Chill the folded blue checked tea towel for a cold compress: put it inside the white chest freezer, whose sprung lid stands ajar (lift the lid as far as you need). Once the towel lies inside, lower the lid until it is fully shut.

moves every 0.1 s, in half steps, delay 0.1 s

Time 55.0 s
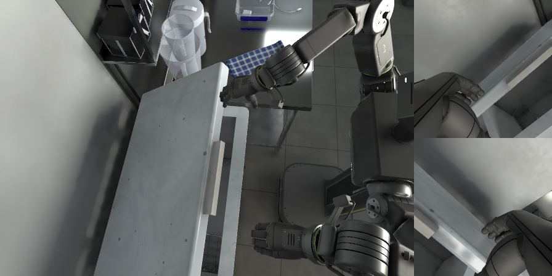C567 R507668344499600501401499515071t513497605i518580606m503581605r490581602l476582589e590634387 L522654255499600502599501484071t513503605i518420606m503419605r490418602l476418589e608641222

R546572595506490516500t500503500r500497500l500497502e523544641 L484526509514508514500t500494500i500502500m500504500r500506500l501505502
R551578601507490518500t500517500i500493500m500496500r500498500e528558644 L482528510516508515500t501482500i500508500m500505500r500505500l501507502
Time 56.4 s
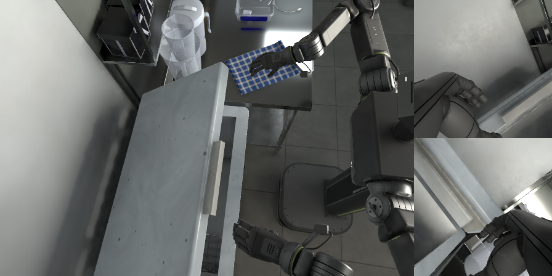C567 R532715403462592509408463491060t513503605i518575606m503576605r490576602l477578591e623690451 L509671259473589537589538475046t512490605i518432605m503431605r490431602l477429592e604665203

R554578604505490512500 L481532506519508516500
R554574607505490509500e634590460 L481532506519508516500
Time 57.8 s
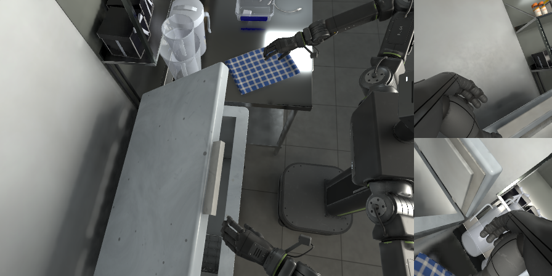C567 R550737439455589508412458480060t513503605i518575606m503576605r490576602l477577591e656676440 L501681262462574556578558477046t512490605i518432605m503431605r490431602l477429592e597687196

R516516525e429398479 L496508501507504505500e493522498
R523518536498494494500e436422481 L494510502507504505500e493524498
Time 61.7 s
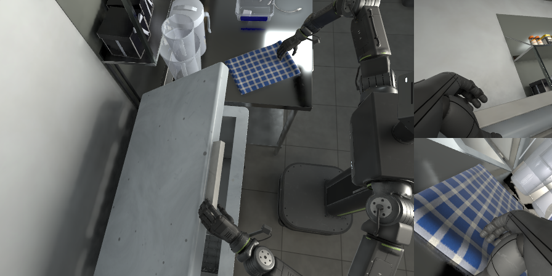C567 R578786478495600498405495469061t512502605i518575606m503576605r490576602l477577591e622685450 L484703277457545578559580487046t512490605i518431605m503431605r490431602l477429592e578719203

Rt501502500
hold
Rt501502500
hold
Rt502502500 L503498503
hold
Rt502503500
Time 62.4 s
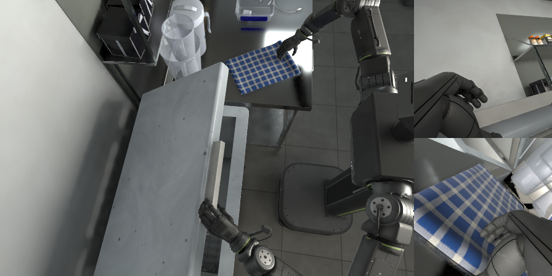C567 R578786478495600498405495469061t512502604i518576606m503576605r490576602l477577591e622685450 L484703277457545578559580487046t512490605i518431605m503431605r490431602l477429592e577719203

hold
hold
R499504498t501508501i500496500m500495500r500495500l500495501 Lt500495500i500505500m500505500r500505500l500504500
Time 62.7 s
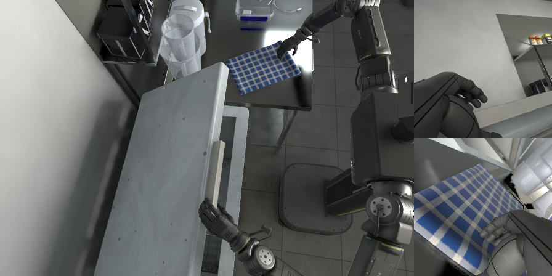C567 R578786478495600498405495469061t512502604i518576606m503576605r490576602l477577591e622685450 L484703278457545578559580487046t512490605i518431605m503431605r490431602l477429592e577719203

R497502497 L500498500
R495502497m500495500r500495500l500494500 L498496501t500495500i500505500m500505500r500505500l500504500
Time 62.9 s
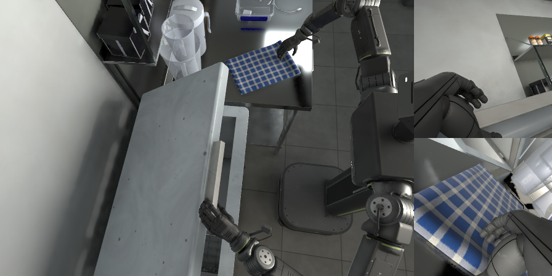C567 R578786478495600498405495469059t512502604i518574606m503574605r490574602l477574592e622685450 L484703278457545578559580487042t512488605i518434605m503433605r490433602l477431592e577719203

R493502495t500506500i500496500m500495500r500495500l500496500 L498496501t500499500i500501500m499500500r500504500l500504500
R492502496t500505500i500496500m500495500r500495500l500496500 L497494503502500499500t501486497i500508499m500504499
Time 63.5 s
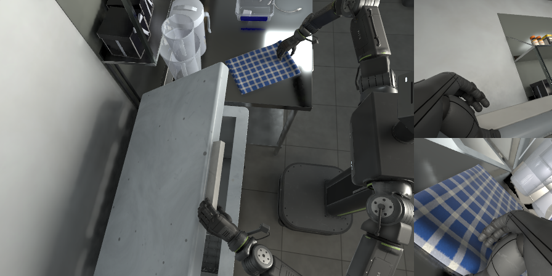C567 R576786477495600498405494469046t512507604i518566606m503565605r490564602l477565592e621685450 L481700278457545578561579488033t512486605i518442605m503439605r490438602l477436592e575717203

R493502498t500506500i500494500m500495500r500495500l500495500 L451436507502496490500t501496500
R493502498t500506500i500494500m500495500r500495500l500495500 L442430510504494489500t501492500
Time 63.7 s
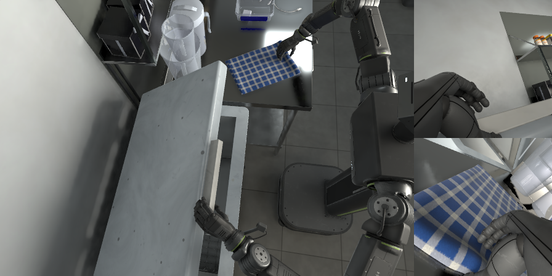C567 R575786477494600498405494469042t512509604i518564606m503563605r490562602l477563592e621685450 L479697278457545578562578489040t512492605i518440605m503438606r490438602l477436592e574715204

R493502498i500494500m500495500r500495500l500495500 L437428512504494489500t501487500
R495502497t500506500i500494500m500495500r500495500l500495500 L434428512504494489500t502485499
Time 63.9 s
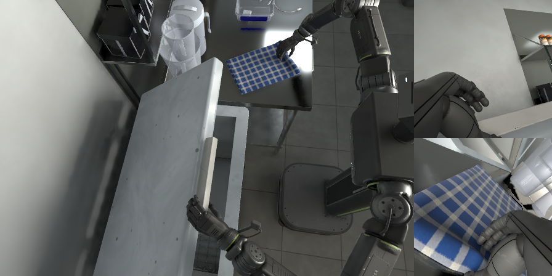C567 R574786477494600498405494469037t512510604i518561606m503560605r490559602l477560592e621685450 L474691279458546578565576490041t512493605i518439605m503438606r490438602l477436592e569711206

R495500497t501506500i500493500m500495500r500495500l500495500 L431430511504492489500t502484499
R495500497t501506500i500493499m500495500r500495500l500495500 L429432513504492489500t502484498
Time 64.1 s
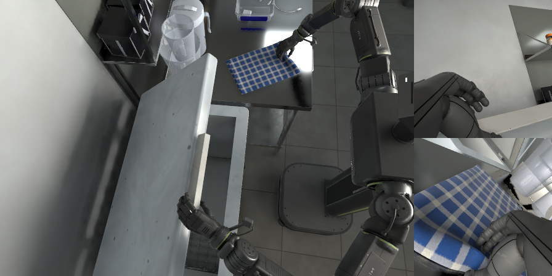C567 R573786477494600498405494469031t512513604i518557606m503557605r490555602l477556592e621685450 L467684280459547578568573493038t512489605i518439605m503438606r490438602l477436592e562706211

R495502497t500506500i500492499m500495500r500495500l500495500 L428436514504492489500t502484498
R495502497t500506500i500493499m500495500r500495500l500495500 L428438514504492489500t502485498e440454562
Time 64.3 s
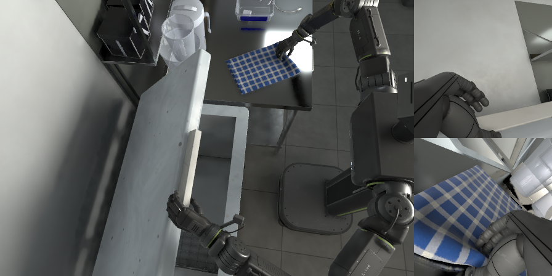C567 R573786476494600498405494469024t513517605i518553605m503554605r490552602l477553592e621685450 L460679281459547578571571495034t512485605i518439605m503438606r490438602l477436592e556703215

R495500497t500506500m500495500r500495500l500495500 L429440513502492487500t502487498
R495500497t500506500i500495500m500495500r500494500l500495500 L434446512504492489500
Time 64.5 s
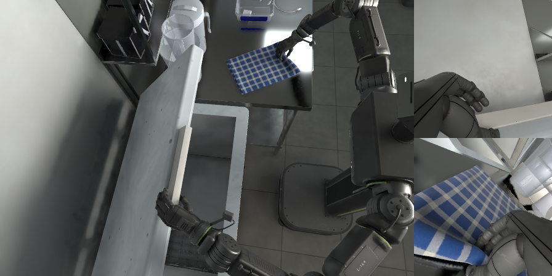C567 R572786476494600498405494469020t512519605i518551605m503551605r490550602l477550592e620685450 L456676282459548578573569496031t512482604i518439605m503438606r490438602l477436592e554701217

R495500497t500507500i500495500m500495500r500494500l500495500 L441454511502494490500
R495500497t500508500i500494500m500495500r500494500l500494500 L455466509502494493500t503491498
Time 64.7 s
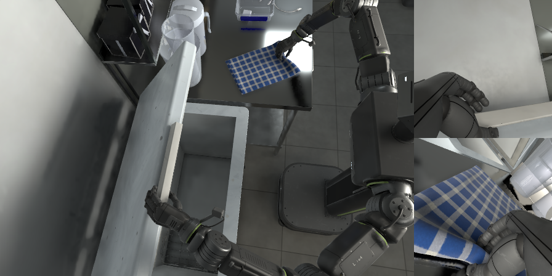C567 R572786476494600498405494469017t512520605i518549606m503549605r490546603l477547592e620685450 L450671283459548577575566498029t511480604i518439605m503438606r490438602l477436592e549697223

Rt501504500i500493500m500494500r500494500l500494500 L470474507t503492499
R497502497t501503499i500493499m500494500r500494499l501495500 Lt504493499
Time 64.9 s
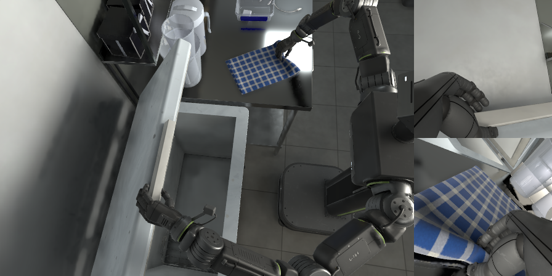C567 R571786476494600498405494469014t512520606i518547606m503547606r489543603l476544592e620685450 L446669283459549577576565499028t511479604i518439605m503438606r490438602l477436592e546695228

Ri500493498m500494499 L494490502t504495499
R502502499i500494498m500493499
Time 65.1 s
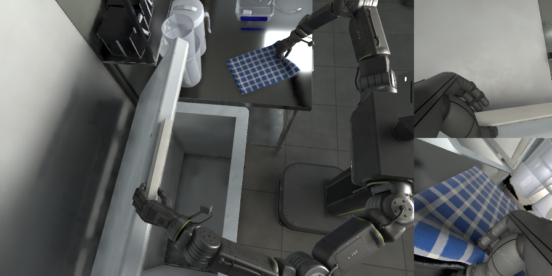C567 R570786476494600498405494469013t512518605i518543606m503544606r489539602l477541592e620685450 L444668284459549577577564500028t512479604i518439605m503438606r490438602l477436592e544694230

Rt502519496i499493498m500496498 Lt504496499
Rt505541484i497484492m501492495 Lt504496499
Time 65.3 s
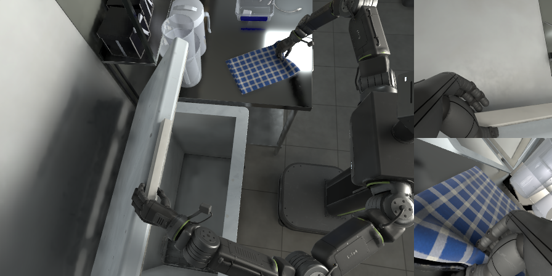C567 R570786476494600498405494469010t512519605i518541605m503542606r489538602l477540592e620685450 L444668284459549577577564500029t512481604i518439605m503438606r490438602l477436592e544694231

Rt509554465i496474483m502487490
Rt510554458i496471479m502484489 Lt504496500
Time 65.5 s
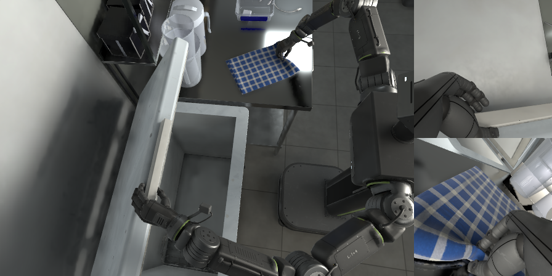C567 R570786476494600498405494469003t513525605i518540605m503541605r489539602l477540592e620685450 L444668284459549577576564500030t512481604i518439605m503438606r490438602l477436592e544694231

Ri495470479r502492496 Lt504496500
Rm502484490
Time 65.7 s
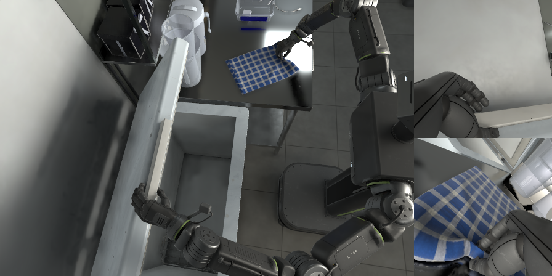C567 R571786476494600498405494469001t513527604i518541605m503541605r489539602l477540592e620685450 L444668284459549577576564500030t512482604i518439605m503438606r490438602l477436592e544694231

Rm502483490 Lt504497500
Rt510551459i495469478
Rm502483490
hold
Rt509552458i495469477m502483489r502494497 Lt504497500
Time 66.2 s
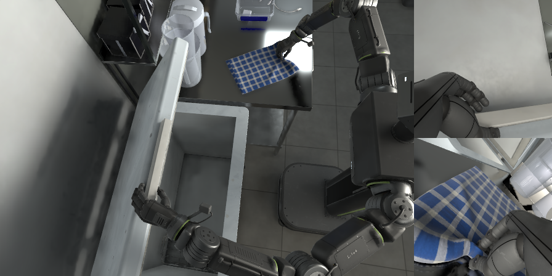C567 R570786476494600498405494469001t514526604i518540605m503539605r489536601l477540592e620685450 L444668284459549577576564500031t513482605i518439605m503438606r490438602l477436592e544694231

R502498499
R500488497
R497470497
R490446495 Lt503497499
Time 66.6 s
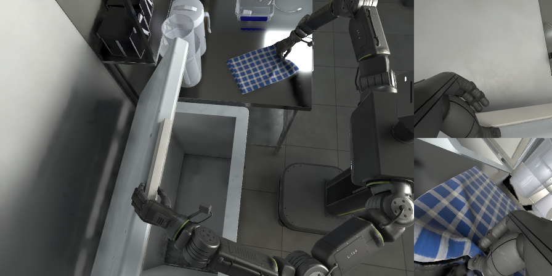C567 R570786476494600498405494469001t515526604i518540605m503538604r490535601l477540592e620685450 L444668284459549577576564500031t514482605i518439605m503438606r490438602l477436592e544694231

R485422492501502502500t508553458 Lt502497499
R477400485501504504500
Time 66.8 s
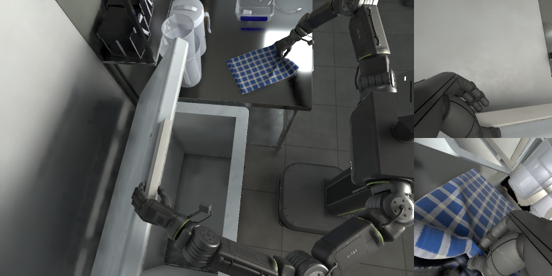C567 R569781475494600498405493469001t516526604i518540605m503538604r490535601l477540592e619679448 L444667284459549577576564500031t514483605i518439605m503438606r490438602l477436592e544694231

R469386479501506507500
R463380471500510513500 Lt502497500
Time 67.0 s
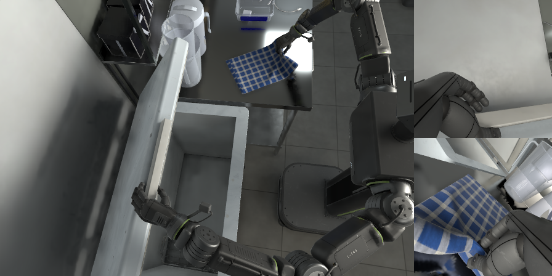C567 R567773474493600499405493470000t516526604i518540605m504538604r490534600l477540592e618672445 L444668284459549577576564500031t513483604i518439605m503438606r490438602l477436592e544693231

R457382465501512517500m502485490
R451386458503516521500
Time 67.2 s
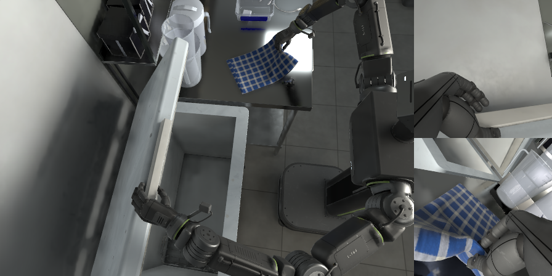C567 R563763472489599499404489473000t516526604i518540605m504538604r490534600l477540592e620664442 L444667284459549577576564500031t513483604i518439605m503438606r490438602l477436592e544693231

R449392452502518524500e537436460
R446394449502520527500e548448464 Lt501497500
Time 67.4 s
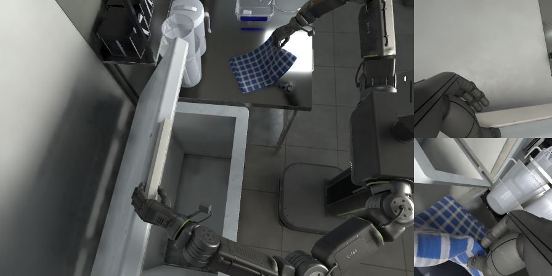C567 R560755469485599500404485476000t516526604i518540605m503538604r490534600l477540592e621661440 L444667284459549577576564500032t513483605i518439605m503438606r490438602l477436592e544693231

R445396447502520530500e561462469
R443396446503522531500e571480479
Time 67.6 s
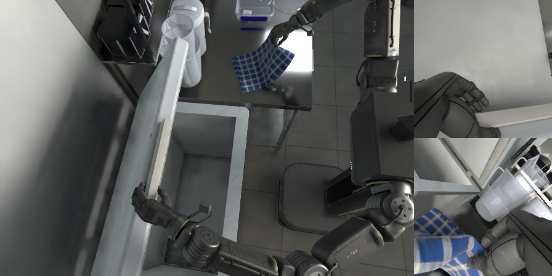C567 R555747465477597502404478481000t516526604i518540605m503538604r490534600l477540592e625656437 L444668284459549577576564500031t513483605i518439605m503438606r490438602l477436592e544694231

R443398446503522531500 Lt501498499
R443398446503522531500
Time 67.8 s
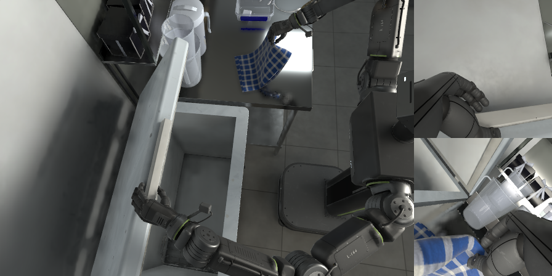C567 R550738461469595505406470487000t516526604i518540605m503538604r490534600l477540592e631653435 L444667284459549577577564500031t513483605i518439605m503438606r490438602l477436592e544694231

R443400446502522530500
R444400443502520530500e602658558
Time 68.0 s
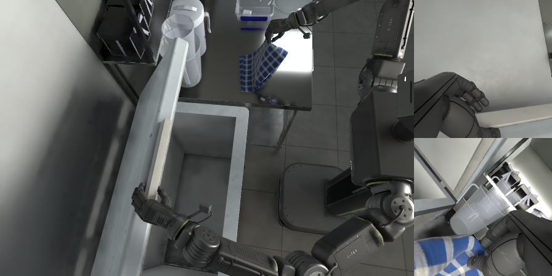C567 R543727456459591509409459494000t516527604i518540605m503538604r490534600l477540592e644658436 L444667284459549577577564500032t513483604i518439605m503438606r490438602l477436592e544694231

R442400441503520529500e560676564
R439396441505520530500e505660559
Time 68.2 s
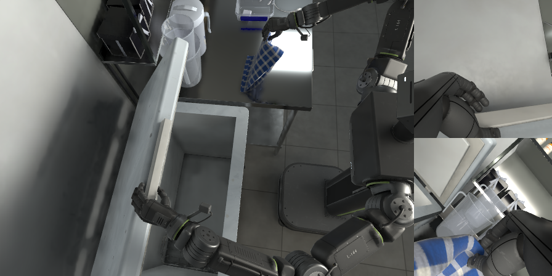C567 R539720451453587511412453500000t516527604i518540605m503538604r490534600l477540592e652673441 L444667284459549577577564500031t513483604i518439605m503438606r490438602l477436592e544694231

R438394445506522532500 Lt501498500
R446406452506520529500
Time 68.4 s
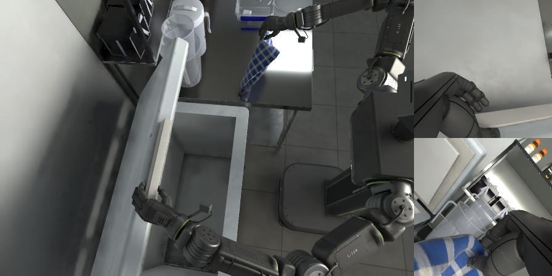C567 R533711446447583515416446504000t516527604i518541605m503538604r490534600l477540592e650684446 L444667284459549577576564500032t512483604i518439605m503438606r490438602l477436592e544694231

R458420460505516525500
R473440471503512519500
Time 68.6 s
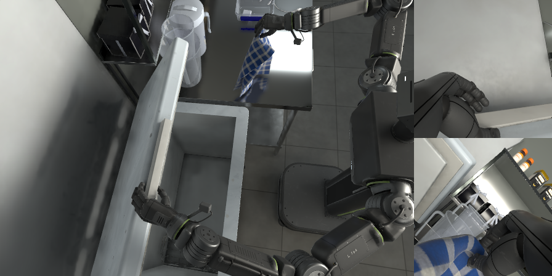C567 R528703442441578520421439508000t516527604i518541605m503538605r490534600l477540592e645689448 L444667284459549577577564500032t513483604i518439605m503438606r490438602l477436592e544694231

R482458479502510514500
R490476488 L504498499
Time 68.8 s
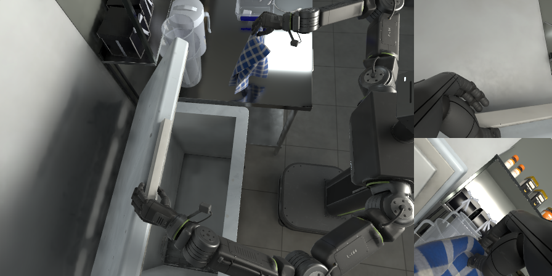C567 R526699440438575522425435510000t516527604i518541605m503538605r490534600l477540592e642692449 L444667284459549577577564500032t513483604i518439605m503438606r490438602l477436592e544694231

hold
hold
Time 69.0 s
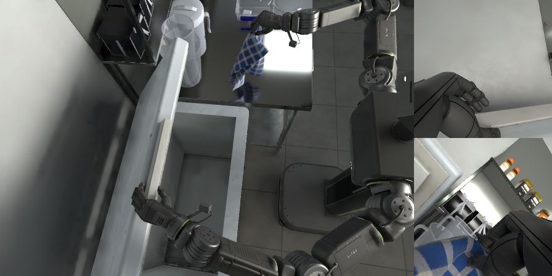C567 R525697439437574524426433511000t516527604i518541605m503538605r490534600l477540592e641693450 L444667284459549577577564500032t513483604i518439605m503438606r490438602l477436592e544694231

Lt500498500
hold
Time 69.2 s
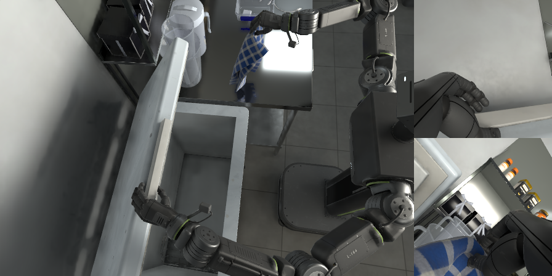C567 R524696439437574524427433511000t516527604i518541605m503538605r490534600l477540592e640693450 L444668284459549577577564500032t513483604i518439605m503438606r490438602l477436592e544694231

hold
hold
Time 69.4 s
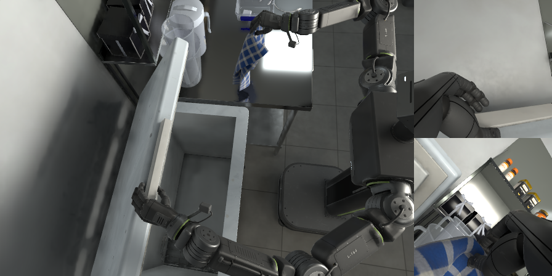C567 R524696439437574524427433511000t516527604i518541605m503538605r490534600l477540592e640693450 L444667284459549577577564500032t513483604i518439605m503438606r490438602l477436592e544694231

hold
hold
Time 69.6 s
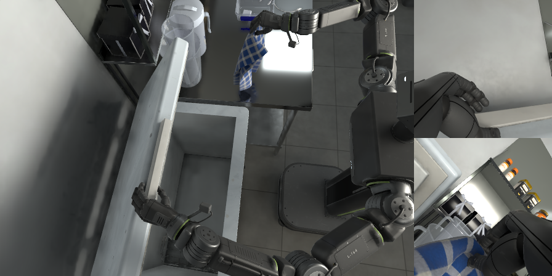C567 R524697439437574524427433511000t516527604i518541605m503538605r490534600l477540592e640693450 L444667284459549577577564500032t513483604i518439605m503438606r490438602l477436592e544694231

Lt500498500
hold
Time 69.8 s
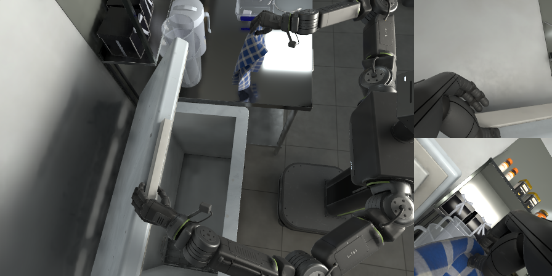C567 R524697439437574524427433511000t516527604i518541605m503538605r490534600l477540592e640693450 L444667284459549577577564500032t513483604i518439605m503438606r490438602l477436592e544694231

hold
hold
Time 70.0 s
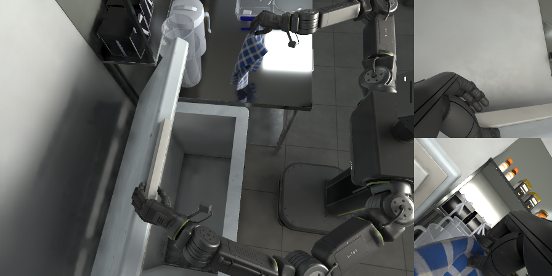C567 R524697439437574524427433511000t516527604i518541605m503538605r490534600l477540592e640693450 L444667284459549577577564500032t512483604i518439605m503438606r490438602l477436592e544694231

hold
Lt501498500
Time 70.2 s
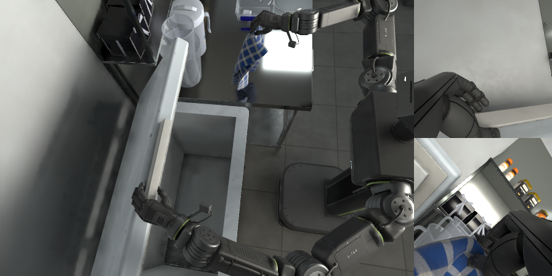C567 R524697439437574524427433511000t516527604i518541605m503538605r490534600l477540592e640693450 L444667284459549577577564500032t512483605i518439605m503438606r490438602l477436592e544694231

hold
hold
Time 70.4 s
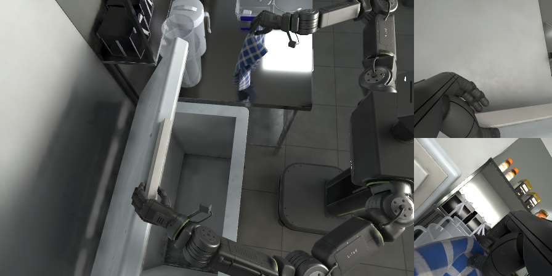C567 R524697439437574524427433511000t516527604i518541605m503538605r490534600l477540592e640693450 L444667284459549577577564500032t512483605i518439605m503438606r490438602l477436592e544694231

hold
hold
